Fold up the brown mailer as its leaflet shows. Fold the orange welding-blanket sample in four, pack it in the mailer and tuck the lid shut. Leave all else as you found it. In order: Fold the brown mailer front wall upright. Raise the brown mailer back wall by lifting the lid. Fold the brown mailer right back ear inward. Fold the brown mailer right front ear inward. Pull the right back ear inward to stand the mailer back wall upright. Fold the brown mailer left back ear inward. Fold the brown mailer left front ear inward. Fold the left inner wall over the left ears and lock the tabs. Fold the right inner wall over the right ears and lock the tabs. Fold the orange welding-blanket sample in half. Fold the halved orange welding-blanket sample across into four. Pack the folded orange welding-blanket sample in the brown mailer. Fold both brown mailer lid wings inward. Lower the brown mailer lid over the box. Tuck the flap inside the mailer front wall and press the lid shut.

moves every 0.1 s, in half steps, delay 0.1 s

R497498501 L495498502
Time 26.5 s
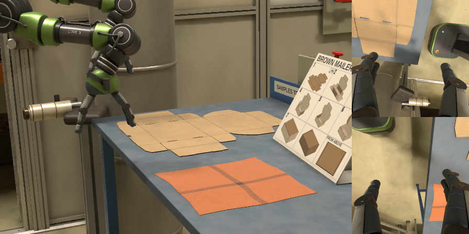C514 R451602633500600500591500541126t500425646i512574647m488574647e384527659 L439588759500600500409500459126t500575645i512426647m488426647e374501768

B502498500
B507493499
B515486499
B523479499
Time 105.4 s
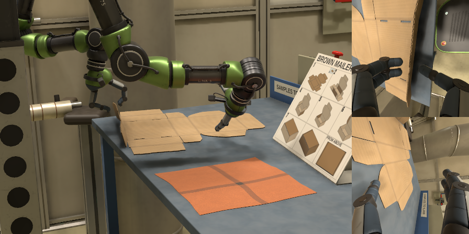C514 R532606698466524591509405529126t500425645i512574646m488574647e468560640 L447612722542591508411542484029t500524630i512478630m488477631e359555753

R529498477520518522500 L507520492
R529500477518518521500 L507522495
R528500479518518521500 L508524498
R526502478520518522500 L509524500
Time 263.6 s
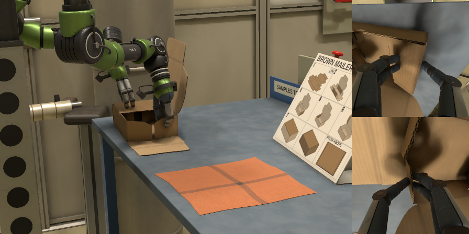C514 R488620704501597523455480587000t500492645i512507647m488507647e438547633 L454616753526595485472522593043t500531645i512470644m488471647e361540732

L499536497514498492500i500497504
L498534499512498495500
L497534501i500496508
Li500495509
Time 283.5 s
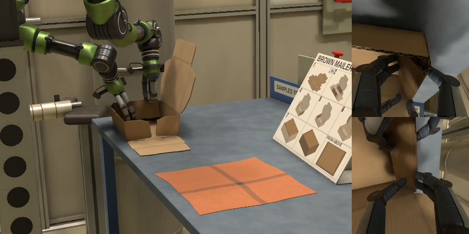C514 R473612759491595530471469590015t500483645i512515647m488515647e451537676 L454626754537593502471509595041t500527645i512466646m488470646e359539739

hold
R498506495i500500499
R498508495m500500499
R497510494
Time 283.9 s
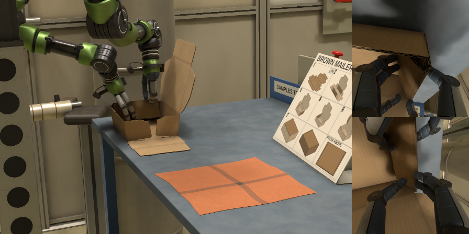C514 R473612759491595529471470591015t500483645i512516648m488516647e451536677 L454626754537593502471509595041t500527645i512466646m488470646e359539739

R498512492
R498512492 Lm500503499
R498514492
Ri500498500m500498500
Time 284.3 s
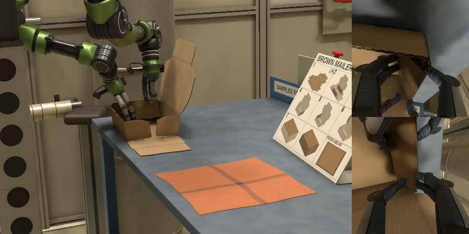C514 R473612758491595529471470591017t500483645i512517647m488517646e451537677 L454626754537593502471509595041t500527645i512466646m488470646e359539739

R498516492
R496518491
Ri500497500
R497520489m500497500
R497522489 Lt500496500i500505500m500504500
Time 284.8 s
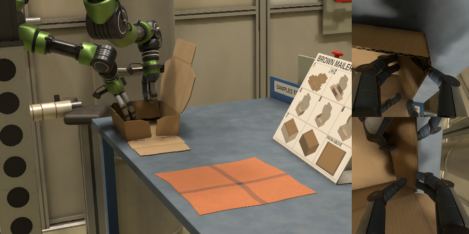C514 R473612758491595530471469591017t500483645i512517646m488517646e451537676 L454626754537593502470509595041t500527645i512466646m488471646e359539739

hold
R497524489i500496500 Lt500495499
Lm500504499
Rm500496500
hold
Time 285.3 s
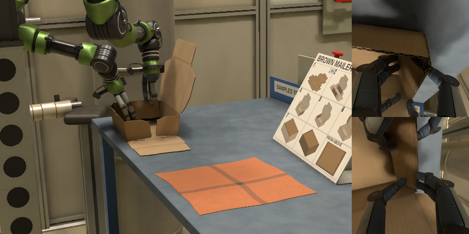C514 R473612758491595531471468590017t500483645i512517646m488517646e451537676 L453626754537593503470509595040t500526645i512467646m488471646e359539739

hold
Ri500495501m500495501 L500502500503500504500t500494499i500505499m500505499
L500502500506498506500t500492498i500507499m500506499
L500502500506498506500
Ri500495500 L500502500506500506500t500492498i500508499m500507499
Rm500495500 L499504502505500503500
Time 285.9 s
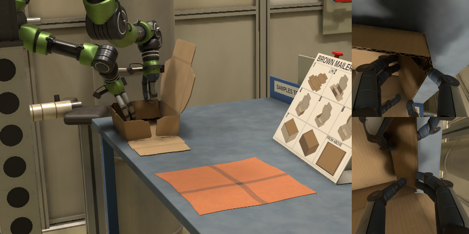C514 R473612758490595531471468590016t500483645i512517647m488517647e451537676 L453626754535594505470506595039t500526645i512467646m488472646e360539740

hold
L499504502504500502500
Ri500494499m500495499 L499506502504500502500
L498506504505500503500
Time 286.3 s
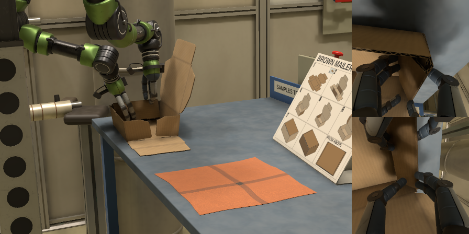C514 R473612758491595531471468590016t500483645i512517647m488517647e451537676 L453626754534594507470504595038t500525645i512468646m488472646e361540740

L498506504
Rm500495499 L498506504505500503500
L498508504
L498508504505500503500
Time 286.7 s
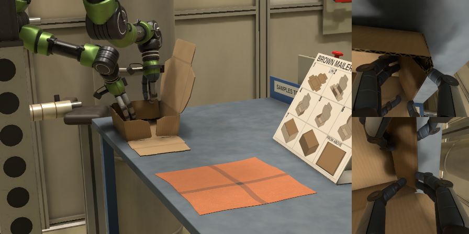C514 R473612758490595531471468590016t500483645i512516647m488516647e451537676 L453626754533594508470502595037t500524645i512468646m488472646e361540741

L497508505
hold
Rm500494499
Ri500494499 L498508504
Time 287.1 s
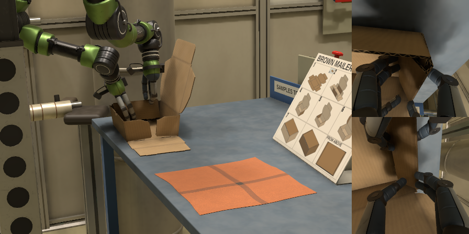C514 R473612758490595531472468590016t500483645i512516647m488516647e451537676 L453626754533594509470501595037t500524645i512467646m488472646e362540741

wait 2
Lt500490497i500511498m500511498
Lt500489497i500512498
Ri500493499 L498510504m500512498
hold
L498510504
hold
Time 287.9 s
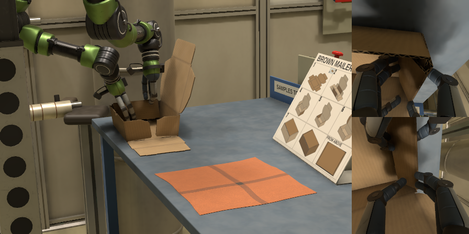C514 R473612758491595531472468590016t500483645i512516647m488516647e451537676 L453626755533594509470501595035t500523644i512468645m488472646e362540741

hold
L497512505
Rm500494499
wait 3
L498514504
hold
L497514505
Rm500493499 Lt500489496
hold
L497516505
hold
L497516505504498502500
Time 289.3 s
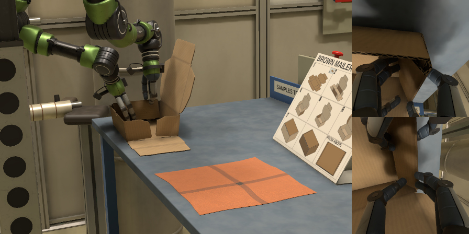C514 R473612758491595531472468590016t500483645i512516647m488516647e451537676 L453626755533594509470501595035t500522644i512468645m488472646e362540741

hold
Ri500492499
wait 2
R496518491 L498514504t500492498i500510499m500510498
R495510493t500497500i500495499m500496499 L499512502t500494498i500509499m500509498
R495504493i500496499 L499508502t500495499i500508500m500508499
R497496494t500496500i500497499m500498499 L499506502t500495499i500507500
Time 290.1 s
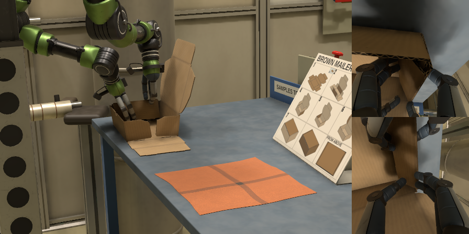C514 R473612758491595530472468591017t500482645i512516647m488516647e451537676 L453627755533594509470501595035t500522644i512468645m488472646e361540741

R498486487498500499500t500496500i500500499m500501499 L499504502t500496499m500507499
R500476479500502500500 L500504500i500507500
R506472464506508501500t500495500i500509500m500509500
R510474448510512503500t500498500i500507500m500506500 Lt500496499i500506500m500506500
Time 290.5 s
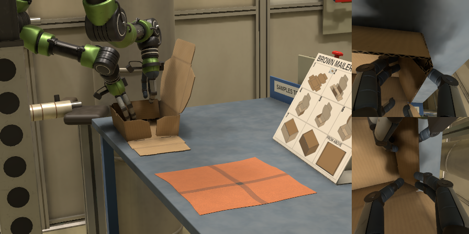C514 R473609756491595529472469591021t500478645i512516646m488517646e450538674 L453626755533594510470501595036t500523644i512468646m488472646e362540741

R513484434514518503500t500494500i500511500m500510500
R515488426517522502500t500497500i500505500m500505500
R515494424517524502500t500493500i500508500m500508500
R516496425517524502500t500496500i500504500m500504500 Li500505500m500505499
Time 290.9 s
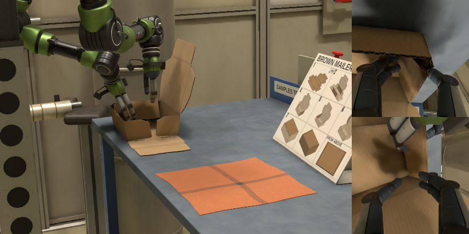C514 R476606745493592538483461590036t500473645i512525646m488526646e448543661 L453626755533594510470501595036t500524644i512468646m488473646e362540742

R514498428514524503500t500493500i500507500m500507500
R512498433511526504500t500496500i500504500m500504500
R507498442506526506500t500494500i500507500m500507500
R503498449503526506500i500504500m500504500
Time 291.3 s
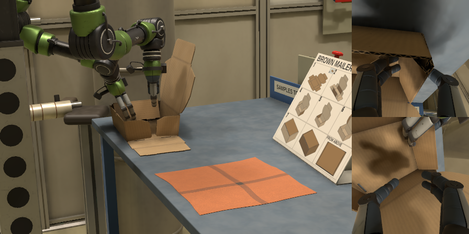C514 R478605733498588547497453588048t500467645i512532646m488532646e444547646 L453626755533594510470501595036t500524644i512468646m488473646e362540742

R499498456501528507500t500494500i500507500m500507500
R498498458498528508500t500496500i500504500m500504500
R498498458497528510500t500494500i500507500m500507500
R497498460497528510500t500496500i500504500m500504500
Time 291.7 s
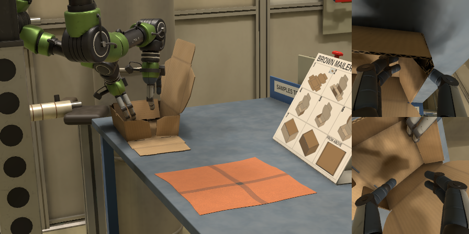C514 R479605725502588547514453587060t500461645i512538646m488538646e441547638 L453626755533594510470500595036t500524644i512468646m488473646e362540742

R498498458497528510500t500494500i500507500m500506500
R497498460498528508500t500496500i500504500
R498498458498528508500t500494500i500506500m500506500
R497498460498528508500t500497500i500503500m500504500
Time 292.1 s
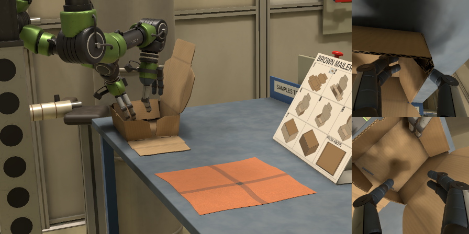C514 R478604718505589545532456584072t500455646i512544646m488544646e438547634 L453626755533594510470500595036t500524644i512468646m488473646e362540742

R497498460498528508500t500494500i500506500m500506500
R495498463500528509500t500496500i500504500m500504500
R493500467499528511500t500493500i500507500m500507500
R491500475499528511500t500497500i500504500m500504500
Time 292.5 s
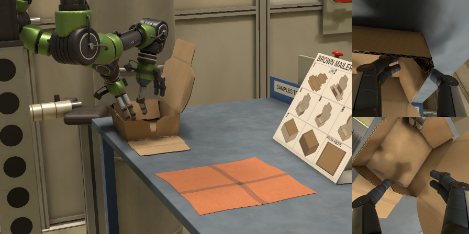C514 R478604711508590543548458577083t500450646i512549646m488549646e435547629 L453626755533594510470500595036t500524644i512468646m488473646e362540742

R490500481499528511500t500494500i500507500m500507500
R489500487501528510500t500496500i500504500m500504500
R488500489501528510500t500493500i500507500m500506500
R488502489501528510500t500496500i500504500
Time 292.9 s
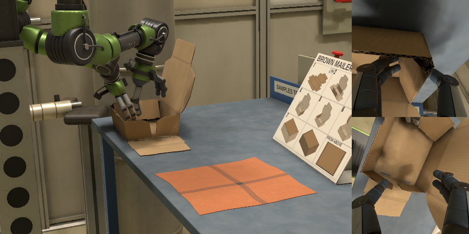C514 R476604708509590542563462568095t500444646i512555647m488556647e433547626 L453626755533594510470500595036t500524644i512468646m488473646e362540742

R487502491500528512500t500494500i500506500m500506500
R487502491500528512500
R487502491501528510500t500494500i500506500m500506500
R485502490501526510500
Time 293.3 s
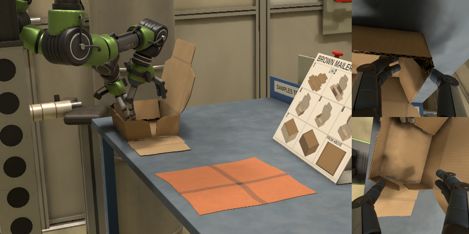C514 R474604706510591541576467556107t500438646i512561647m488561647e431546624 L453626755533594510470500595036t500524644i512468646m488473646e362540742

R485502490501526510500t500494500i500506500m500506500
R487500491500528512500
R488502489500528512500t500494500i500506500m500506500
R488502489500528512500
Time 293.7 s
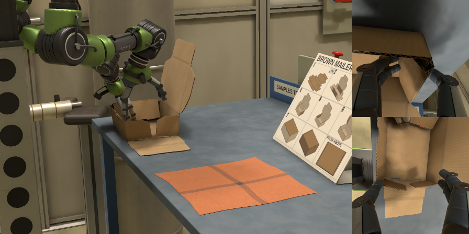C514 R472605704511591539586471542120t500431646i512568647m488568647e429546621 L453626755533594510470500595036t500524644i512468646m488473646e362540742

R487502491501528510500t500495500i500505500m500505500
R489502492501528510500
R487506491501526510500i500502500
R489512492502522508500t500499500
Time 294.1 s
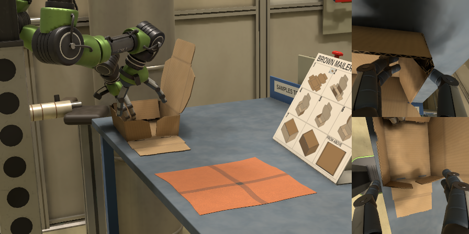C514 R469605702512592538594477526126t500426646i512574646m488574646e426545619 L453626755533594510470500595036t500524644i512468646m488473646e362540742

R492516493502516505500
R496518495
R498512499499504502500
hold
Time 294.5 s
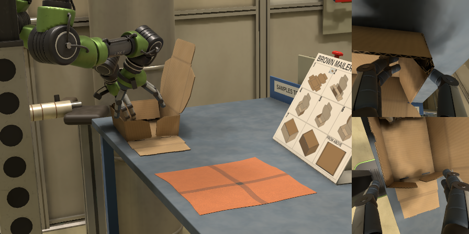C514 R468607701512592537596480518126t500425646i512574646m488574646e424544617 L453626755533594510470500595036t500524644i512468646m488473646e362540742

hold
R500500500
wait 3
R499500502
hold
hold
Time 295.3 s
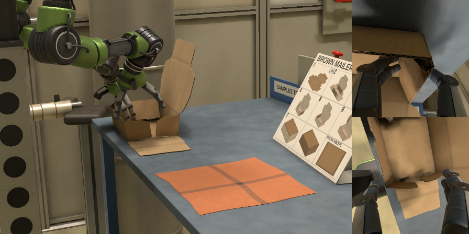C514 R468608701512592537597480517126t500425646i512574646m488574647e425544617 L453626755533594510470500595036t500524644i512468646m488473646e362540742

hold
R501506503
R503510504
R502516505
R502520505501502498500
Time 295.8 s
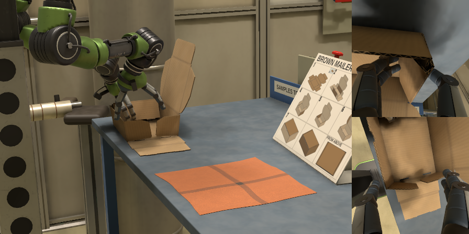C514 R468609701512592537597480517126t500425646i512574646m488574647e425544617 L453626755533594510470500595036t500524644i512468646m488473646e362540742

R502524505
R503524504
R503518504
R504514502t500501500i500499500m500499500
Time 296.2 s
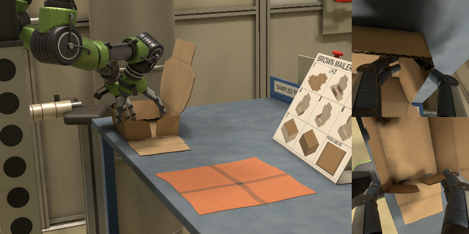C514 R469613702513592537597480516126t500425646i512574646m488574647e425545618 L453626755533594510470500595036t500524644i512468646m488473646e362540742

R504508502t500505501i500496501m500496501
R502506501501500503500t500503500i500497500m500497500
R502502501500500504500t500502501i500498501m500498501
R502502501t500504502i500498501m500498501
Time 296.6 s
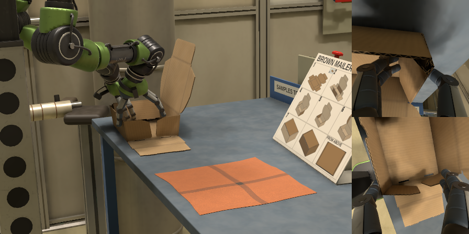C514 R469615702512592537597480516126t500427646i512571647m488571647e426545619 L453626755533594510470500595036t500524644i512468646m488473646e362540742

R503502499498500504500t500506503i500496502m500496502
R503504499498500504500
R503504499500500504500t500506502
R502504501500500504500
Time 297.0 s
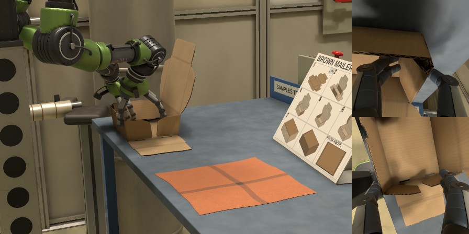C514 R469615702511592536597482516124t500429647i512568649m488571647e426545620 L453626755533594510470500595036t500524644i512468646m488473646e362540742

R502504501500500504500t500503501m500497501
R502504501500500504500i500500499
hold
R503504499500500504500m500497501
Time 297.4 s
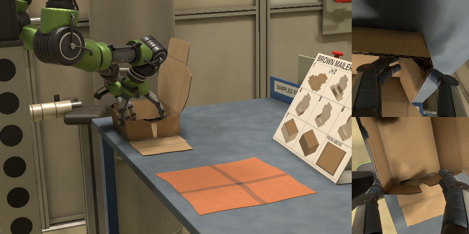C514 R469615702509593537597484516120t500431648i512567649m488570648e427545620 L453626755533594510469500595036t500524644i512468646m488473646e362540742

Rt500503501
Ri500499501
R502504501m500497501
hold
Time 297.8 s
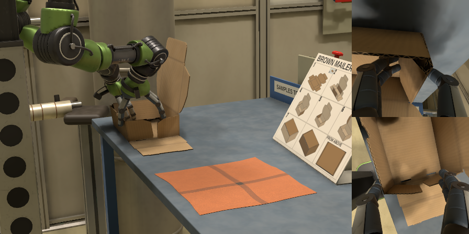C514 R469615702509593537597485516120t500431648i512567648m488569648e427545621 L453626755533594510469500595036t500524644i512468646m488473646e362540742

hold
L498502499496498500500t500498499i500502500m500502500
L497498496490496497500t500499500i500501500m500501500
L497496496481496494500t500501500i500498500m500498500
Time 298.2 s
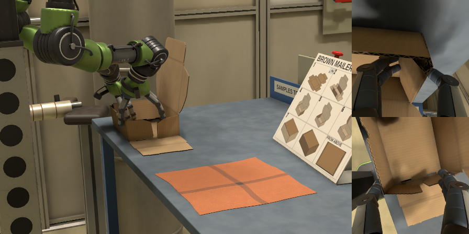C514 R469615702509593537597485516119t500431648i512566649m488568648e427545621 L453626754533594510469501595036t500524644i512468646m488473646e362540741

L498496499477498492500i500499500m500499500
R500502500499500502500 L500496500478500495500t500501500i500498500m500498500
Rt500502500 L500496500482500495500
L500496500484500496500t500508500i500495500m500495500
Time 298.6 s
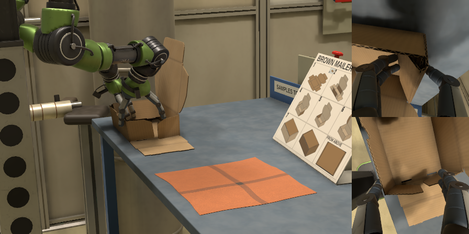C514 R470615702508593536598485516118t500432648i512566649m488568648e427545621 L453626754536593498468515593041t500527645i512466646m488470646e359539737

L499498502483500498500t500509500i500494500m500495500
L501498503480502498500t500512500i500492500m500492500
Rm500497500 L501500503477502496500t500506500i500493500m500493500
L502500501476502494500i500498500m500494500
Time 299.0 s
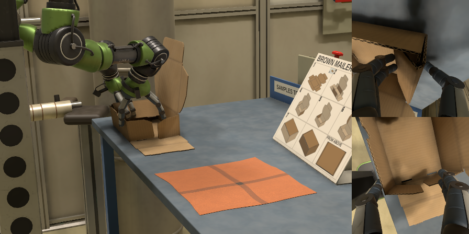C514 R470615702508593536598485516117t500433648i512566649m488568648e427545621 L453625754538592487469526591058t500537645i512459646m488464646e359539731

Rt500501500 L501500498479500493500t500498500i500505500m500500501
Rt500502500 L501500498482500495500t500498501i500505501m500503501
L499502497487500495500t500497500i500502500m500503500
Ri500499499 Lt500495500i500503500m500504499
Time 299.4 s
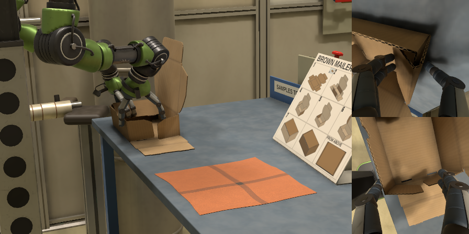C514 R470615702508593536598485516116t500434648i512566649m488567648e427545621 L454625753541588475470538587058t500537645i512460647m488463647e360539724

Rm500497501
L500500500t500494500i500505500m500505500
Rt500502501i500499500m500496501 Lt500495499i500505500
Rt500502500 Lt500495499i500505500m500505500
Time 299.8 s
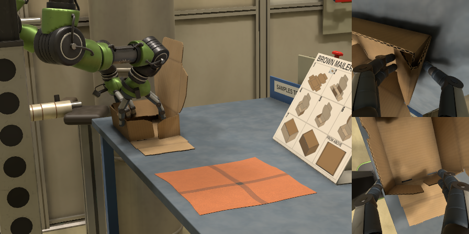C514 R470615702508593536598485516114t500434648i512564648m488567648e427545621 L454625753542587474471541587052t500533645i512462647m488466646e361539722

Lt500494499i500505499m500505499
Lt500495500i500503500m500503500
Rt500502500i500499500 L501500498t500497500i500501500
Rm500496500 Lt500499500m500501500
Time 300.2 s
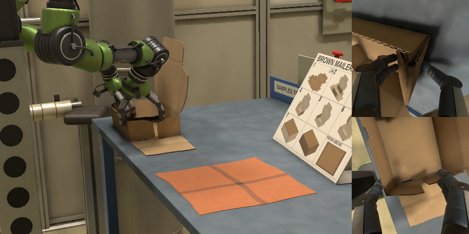C514 R470615702508593536598485516112t500436648i512564648m488566648e427545621 L454625753542587474471541587047t500531645i512465646m488468646e361539722

Lm500501500
Rt500502500i500499500 Lm500499500
Rm500497500 Lt500499500i500499500
Rt500502500i500499500 Lt500500501
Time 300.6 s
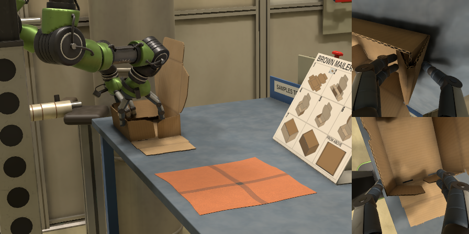C514 R470616702508593536598485516109t500437647i512562649m488564648e427545621 L454625753542587474471541587048t500532645i512465647m488468647e361539723

Rt500502500i500498500m500497501 Lt500501500
Rt500502500
Rt500502500
R504500505501498498500t500500499i500501499m500499500
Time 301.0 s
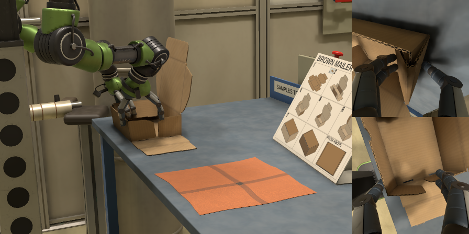C514 R470616702508593536598485516105t500439647i512560649m488562648e427545621 L454625753542587474471541587050t500533645i512464647m488467647e361539723

R511498508501494494500t500496499i500504499m500502499
R513496509501494494500t500489499i500510499m500509499
R511496506500496496500t500492499i500506499m500505499 Lt500499500
Rt500491499i500508499m500510499
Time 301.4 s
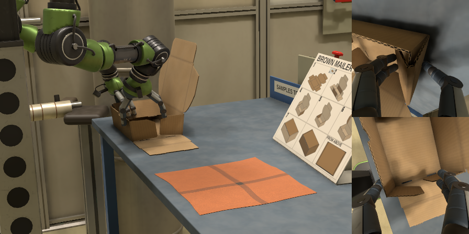C514 R471615703510592537597482519118t500432646i512567648m488566647e428546622 L454625753542587474471541587050t500533645i512463647m488467647e361539723

R502498501501500498500t500496499m500506499
hold
Rt500501500i500499500m500499500
R499502497499500502500t500503501i500497501m500497501
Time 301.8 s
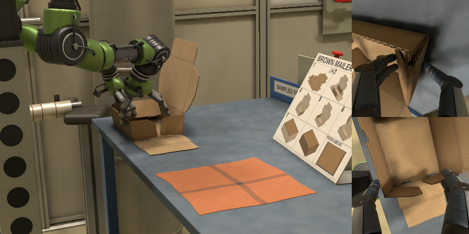C514 R472615704511592537596481519126t500427645i512572647m488573646e428546622 L454625753542587474471541587050t500533645i512463647m488467647e361539723

R499504497498500504500t500501500i500499500m500499500
R499504497499500506500t500502500i500499500m500499500
R496506498498500508500t500505502i500497501m500495502
R496506498498500508500t500509503i500494502m500491503
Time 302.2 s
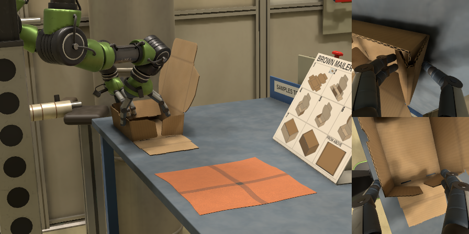C514 R472615703509593537597483519126t500429646i512570647m488574646e428546622 L454625753542587474471541587050t500533645i512463647m488467647e361539723

R496506498498500508500t500509503i500493502m500490503
R498506499t500506501i500495501
R500506500499500506500t500505501i500496501m500494502
hold
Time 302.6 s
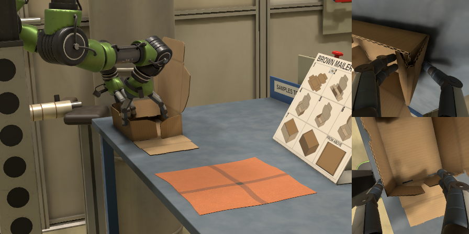C514 R471615703507593536597486519112t500437648i512563649m488569647e428546623 L454625753542587474471541587050t500533645i512463647m488467647e361539723

Rt500504500i500498500m500492502
R502506501
R504506500
R504506500t500503500i500498500m500491502
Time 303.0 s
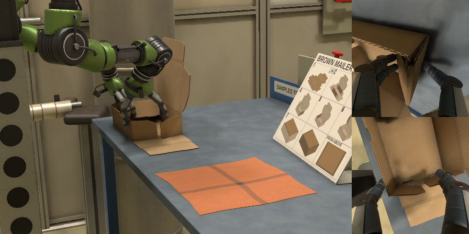C514 R471615703506593536597486519108t500440648i512561649m488569647e429546623 L454625753542587474471541587050t500533645i512463647m488467647e361539723

R504506500t500503500
Rt500503500
R504506500t500503500i500498499m500491501
Rt500503500
